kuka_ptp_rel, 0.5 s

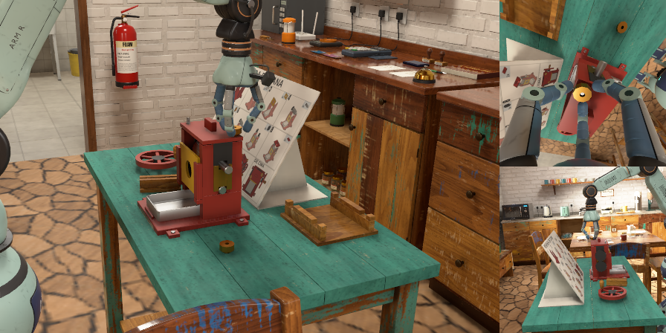R joints -10 14 92 -2 65 -162, 468 85 211, -1 1 -100, -99 13 1, 36, tips 0 -26 147, 22 13 147, -23 13 147. Torso joints 206. Base. Camera 27 -997 540, 38 86 -34, 92 -40 2

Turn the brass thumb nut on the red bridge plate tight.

PTP_REL {A1 -0.19, A2 -0.21, A3 0.35, A4 -0.44, A5 -0.46, A6 5.76}
GRIP(24.7)
SET_thumb({thumb_x 0.0, thumb_y 6.1, thumb_z 0.0})
SET_index({index_x -5.1, index_y -2.7, index_z 0.0})
SET_middle({middle_x 4.6, middle_y -3.4, middle_z 0.1})
